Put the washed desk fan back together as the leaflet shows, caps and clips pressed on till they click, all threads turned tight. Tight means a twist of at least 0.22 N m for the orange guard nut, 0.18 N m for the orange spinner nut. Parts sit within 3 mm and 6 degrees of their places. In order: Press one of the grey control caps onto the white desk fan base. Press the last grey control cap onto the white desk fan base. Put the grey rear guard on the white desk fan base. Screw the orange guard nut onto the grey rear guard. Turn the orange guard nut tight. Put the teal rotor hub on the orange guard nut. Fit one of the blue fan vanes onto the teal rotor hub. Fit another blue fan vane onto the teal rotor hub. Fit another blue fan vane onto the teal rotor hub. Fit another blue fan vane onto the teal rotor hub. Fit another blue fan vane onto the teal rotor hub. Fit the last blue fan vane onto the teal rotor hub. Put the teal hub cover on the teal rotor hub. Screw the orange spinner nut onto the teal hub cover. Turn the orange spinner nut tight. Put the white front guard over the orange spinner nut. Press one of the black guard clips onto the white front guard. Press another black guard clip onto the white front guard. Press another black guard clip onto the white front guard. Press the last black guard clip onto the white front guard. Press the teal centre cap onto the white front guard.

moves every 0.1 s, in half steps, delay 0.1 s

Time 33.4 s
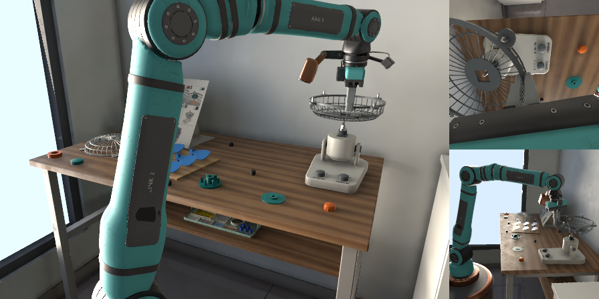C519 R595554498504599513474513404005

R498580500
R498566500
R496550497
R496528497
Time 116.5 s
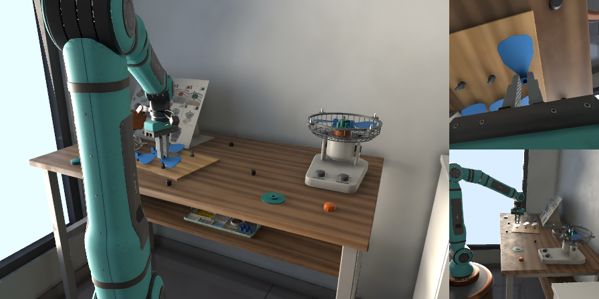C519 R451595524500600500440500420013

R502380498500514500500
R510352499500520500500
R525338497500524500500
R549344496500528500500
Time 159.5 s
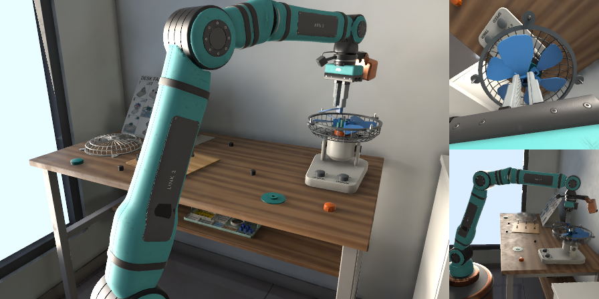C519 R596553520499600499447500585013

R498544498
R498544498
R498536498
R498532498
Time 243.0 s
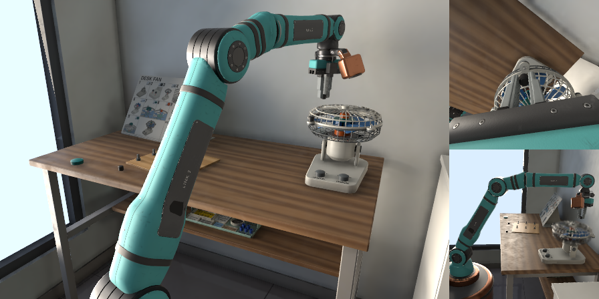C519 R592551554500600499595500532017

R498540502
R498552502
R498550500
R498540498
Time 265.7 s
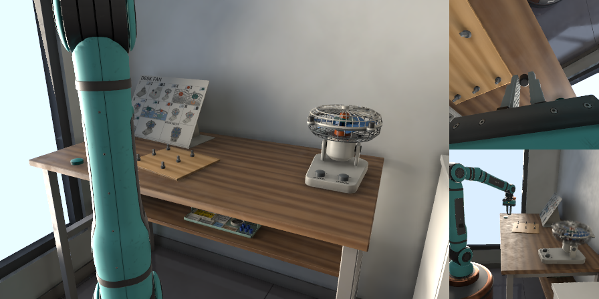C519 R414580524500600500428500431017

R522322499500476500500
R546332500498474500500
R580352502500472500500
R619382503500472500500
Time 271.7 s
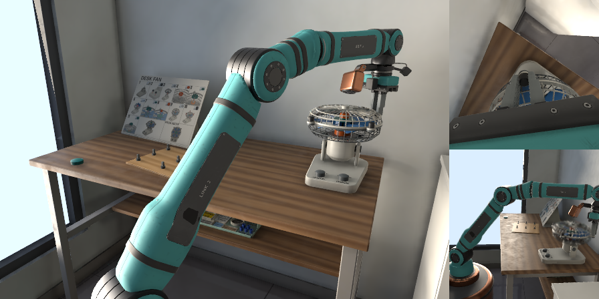C519 R633562535501600499532499405017

hold
hold
R496494497
R496492497
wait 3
R496492497500500500540
R496492497500500500540
R496492497500500500540
R496492497500500500540
R496492497500500500540
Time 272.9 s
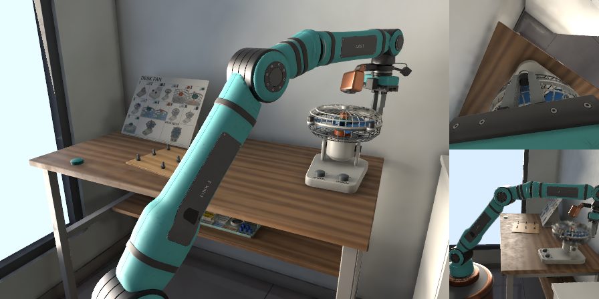C519 R633562535501600500532499405020

R496492497500500500537
hold
hold
R498482500
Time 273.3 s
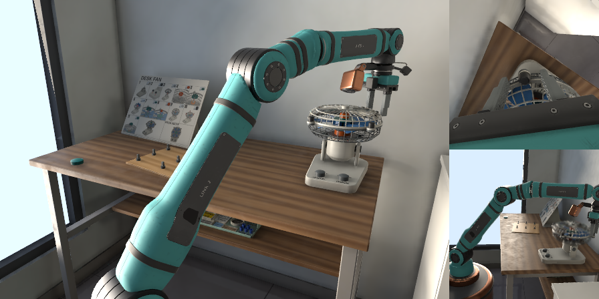C519 R633562535500600499532499405057

R496458499
R482424500
R458396499
R419388500500498498500
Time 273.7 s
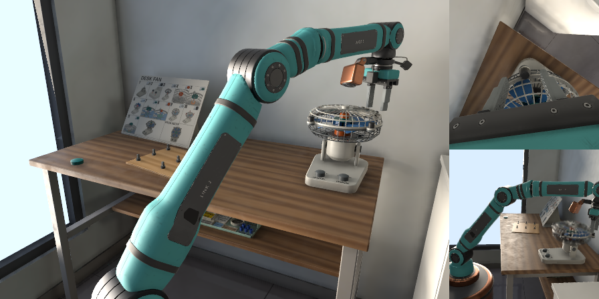C519 R631553535500600499532499405057

R379406500
R349438500
R328468502
R320490501
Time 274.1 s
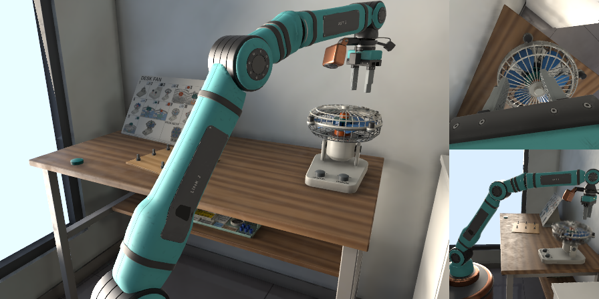C519 R610541536501600499532499405057

R316502502500498502500
R316506502
R316508502
R316508500
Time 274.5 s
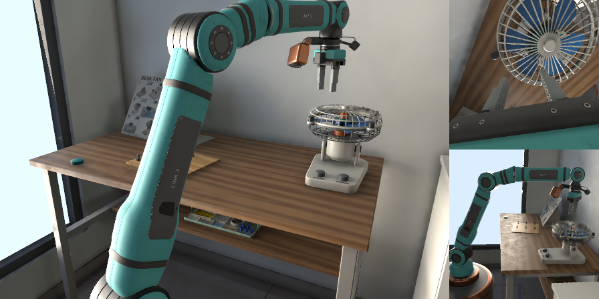C519 R582542536501600499533499406057

R316508500
R316510500
R316510502
R316510502
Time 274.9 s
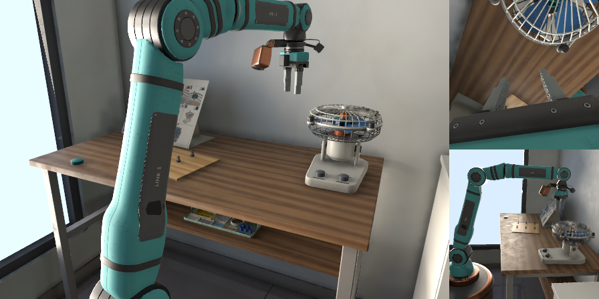C519 R553544537501600499533499406057

R316508502502498502500
R316508502
R316508502
R316510502500498502500
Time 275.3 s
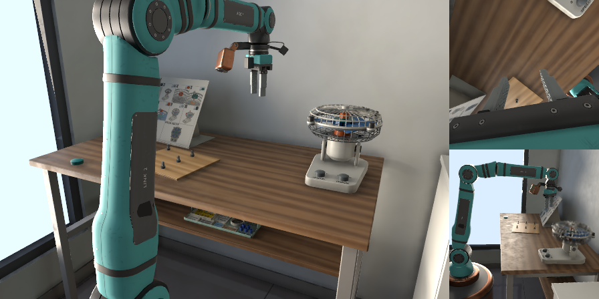C519 R525546537501600500534499406057

R316510502
R316510502
R316508504
R316508504
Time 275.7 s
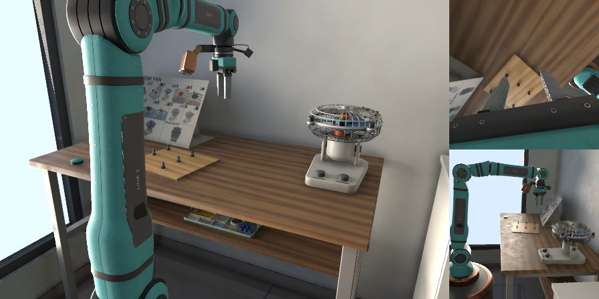C519 R496548538501600499534499406057

R316508504502498502500
R316508502
R316510502
R316510502
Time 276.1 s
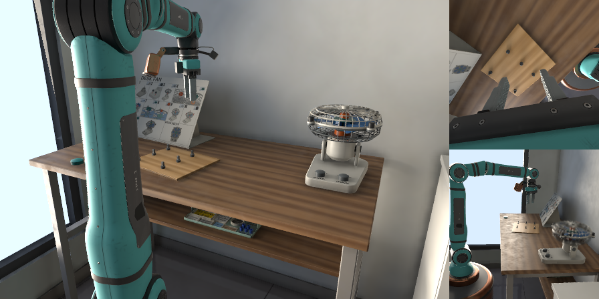C519 R467550539501600500535499406057

R316510504500498502500
R316510504
R316510504
R316508504
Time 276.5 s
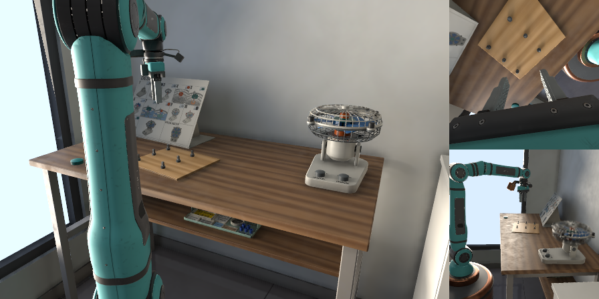C519 R438552539501600499535499406057

R316508504
R316508504
R316510504500498502500
R318512504
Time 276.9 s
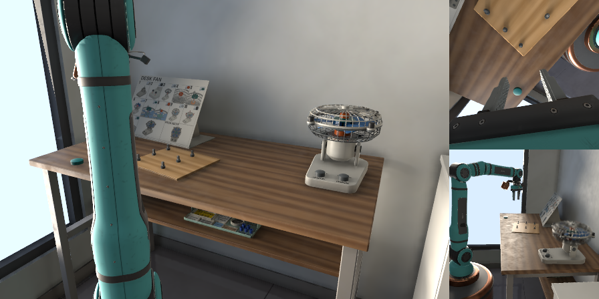C519 R410554540501600499535499406057

R318518502
R324534503501498504500
R334558503
R358590504
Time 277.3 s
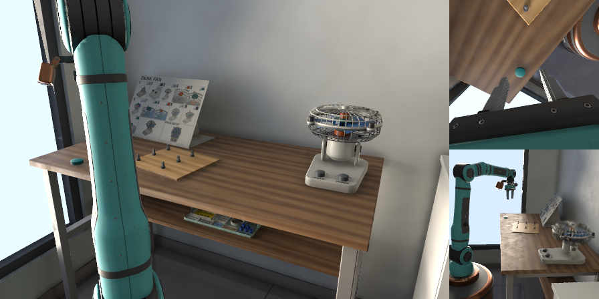C519 R382559541501600500536499407057

R393622502500498502500
R431646501
R464662501
R484654500
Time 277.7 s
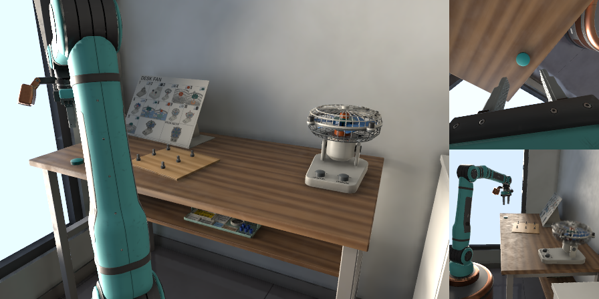C519 R368580541501600500537499407057

R494630499
R498590498
R500550498
hold
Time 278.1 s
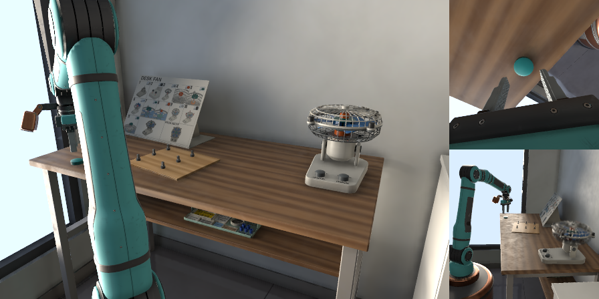C519 R367598541500600499537499407057

hold
hold
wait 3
R504498497
hold
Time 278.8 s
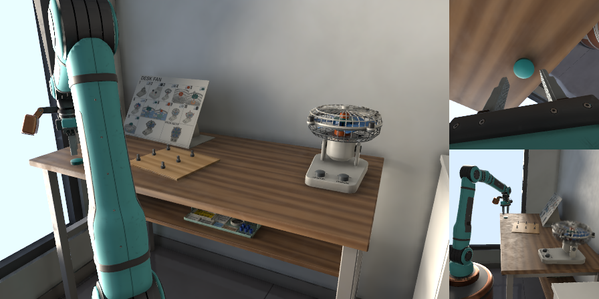C519 R367599541500600500537499407057

hold
R504496499
hold
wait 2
R502520498
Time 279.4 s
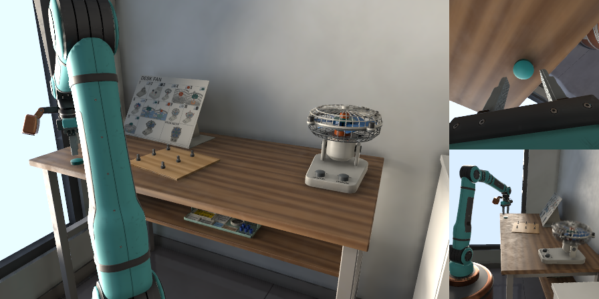C519 R368599541500600500537499407057

R502540500
R502556500
R502554500
R502538498
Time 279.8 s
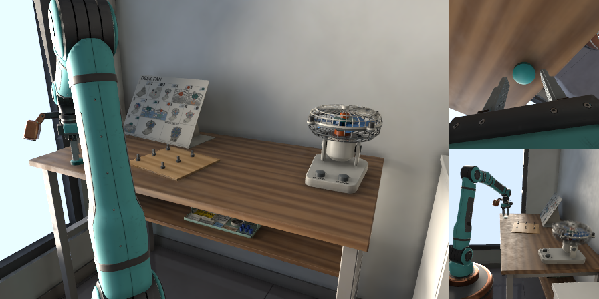C519 R368606541500600499537499407057

hold
hold
hold
hold
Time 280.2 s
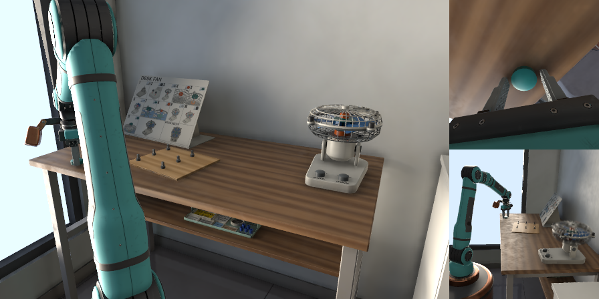C519 R368609541500600500537499407057

R502496498500498500460
R502496498500498500460
R502496498500500500460
R502498498500500500490
R500494498500500500490
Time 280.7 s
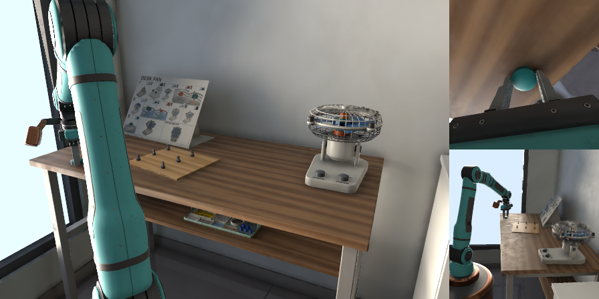C519 R368609541500600499538499407043

R500474498500500500490
R502448498
R506406497
R512374498
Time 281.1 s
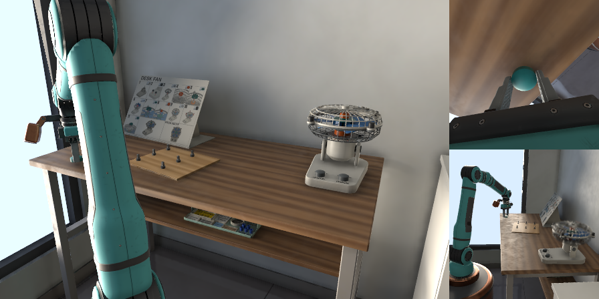C519 R368603541500600499538499407043

R533352496
R557348495
R590362492
R618384489
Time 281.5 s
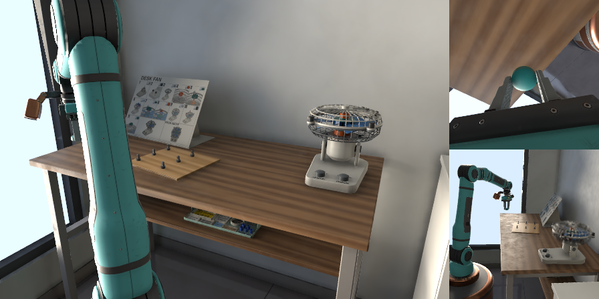C519 R375580541500600499538500407043

R643414486
R657438486
R665456485
R669466486
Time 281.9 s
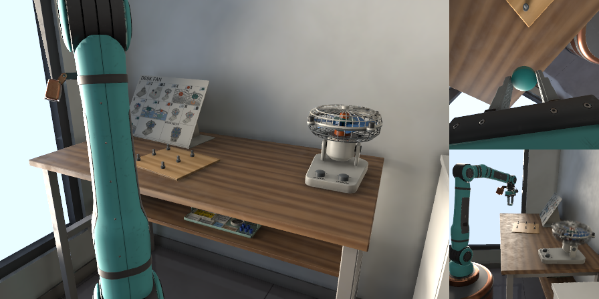C519 R398568539500600499538500407043

R671472486
R673474484
R673476484
R673474484
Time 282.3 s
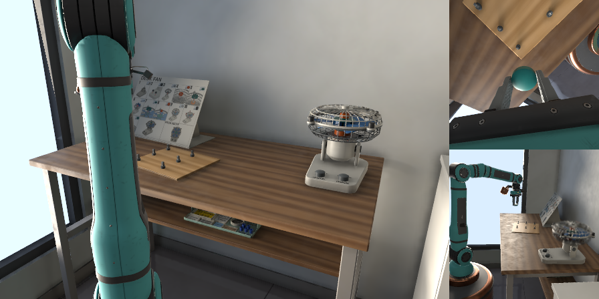C519 R425564537499600499538500407043

R673474486
R673474486
R673476486
R673476484
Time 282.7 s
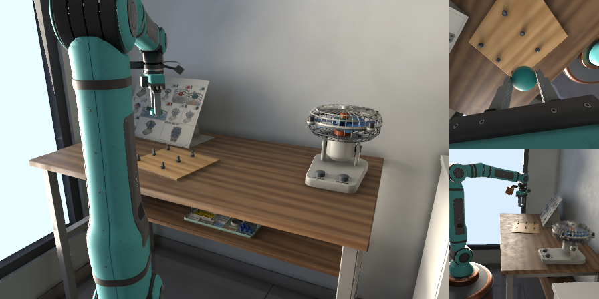C519 R452560535499600499538500407043

R673474484
R673474484
R673474486
R673474486
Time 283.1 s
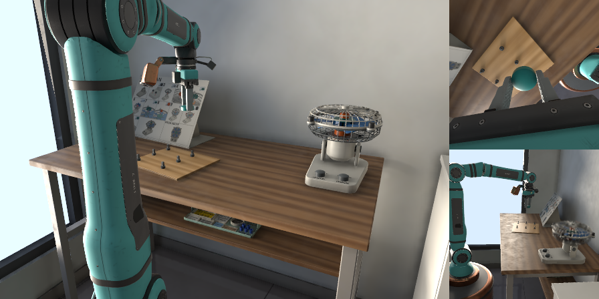C519 R479556533499600500538500407043

R673474486
R673474486
R673476486
R671476486
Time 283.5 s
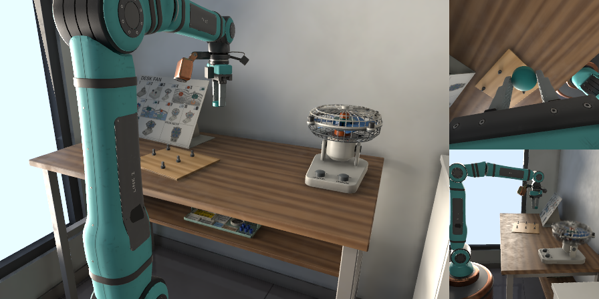C519 R506552531499600500538500407043

R671476486
R673476486
R673474486
R673474486
